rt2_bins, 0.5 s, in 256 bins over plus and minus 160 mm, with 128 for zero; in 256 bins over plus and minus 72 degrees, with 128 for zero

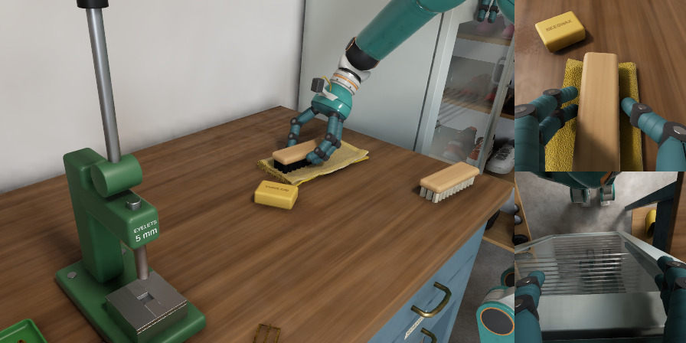R 302 39 1163, 0 0 -100, 0 100 0, 126, tips 0 -75 146, 12 74 147, -12 74 147. L 441 556 919, 8 63 -77, 99 -12 1, 49, tips 0 34 146, 12 -34 147, -12 -31 147. Camera -63 1201 1293, 62 -63 -46, -70 -71 3

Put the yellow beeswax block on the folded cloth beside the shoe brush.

0 128 128 128 128 128 128 0 128 128 128 128 128 128 128 128 128 126 127 139 128 128 128 100 128 137 128 128 119 128 128 119 128
